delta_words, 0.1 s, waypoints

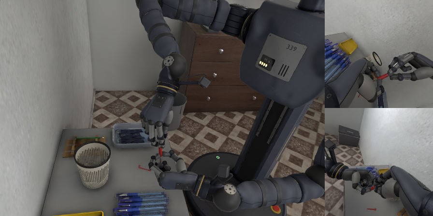R 44 460 481, 11 98 -15, -51 -8 -86, 0, tips 16 41 125, 25 54 126, 6 55 125, -10 41 59, -21 41 54. L 41 507 478, -48 -8 87, 88 -8 47, 0, tips 18 -34 107, 19 -55 108, 6 -44 65, -10 -42 58, -22 -41 53. Camera 1263, 6 58 81, 99 -10 0

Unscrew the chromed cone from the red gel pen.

R left 1 near 1 tipnear 3 ccw 20 tipleft 3t500507498i499496498m500498499r500499501l500500500 L right 0 open 1t500495497i501504498m500500500r500500500l501499499
